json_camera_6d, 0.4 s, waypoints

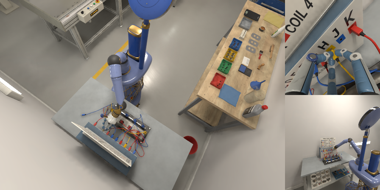R -303 272 1072, -58 77 26, 5 -29 96, 5, tips 0 -6 144, 13 8 145, -11 3 144. Base. Camera 1315, 7 -38 -92
{"arm": {"position": [-0.303, 0.272, 1.072], "rotation": [-0.811, -0.569, -0.135, 0.046, -0.292, 0.955], "gripper": 0.005, "thumb": [0.000, -0.006, 0.144], "index": [0.013, 0.008, 0.145], "middle": [-0.011, 0.003, 0.144]}, "base": [0.000, 0.000, 0.000]}

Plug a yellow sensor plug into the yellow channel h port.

{"arm": {"position": [-0.312, 0.285, 1.067], "rotation": [-0.811, -0.569, -0.135, 0.046, -0.291, 0.956], "gripper": 0.013, "thumb": [0.000, 0.012, 0.132], "index": [-0.015, -0.009, 0.125], "middle": [0.016, -0.009, 0.125]}, "base": [0.000, 0.000, 0.000]}
